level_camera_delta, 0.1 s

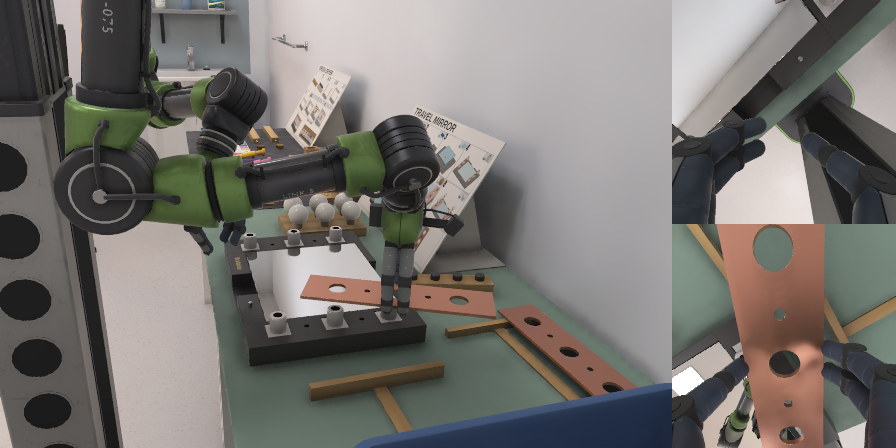R 102 397 735, 1 100 -1, -17 -1 -98, 64, tips 0 -40 145, 12 41 147, -12 41 147. L -185 373 853, 4 100 1, -54 3 -84, 33, tips 0 25 145, 12 -24 147, -12 -24 146. Base. Camera 505, 1 37 93, 100 -3 0

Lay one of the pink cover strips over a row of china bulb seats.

R435505518501462501486t500522496i500480497m500480497 L500500500500500500499t500500500i500499500m500500500 B500500500
